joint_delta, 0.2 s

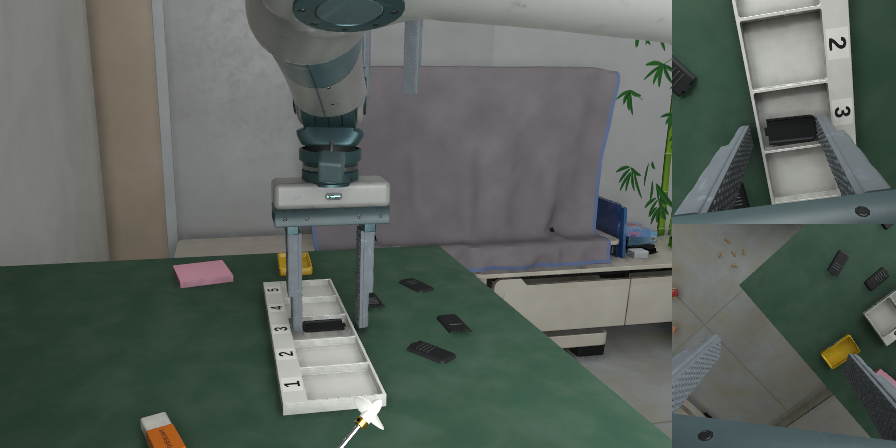R joints 108 5 -90 71 -74 97 -113, 643 53 272, 0 0 -100, 0 100 0, 128. L joints 101 58 -117 115 88 -72 14, 528 345 17, 0 1 -100, 68 74 0, 66. Torso joints 596. Camera 117 867 307, 59 -77 -25, -79 -61 1

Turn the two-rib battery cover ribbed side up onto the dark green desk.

L500504500509496499507500
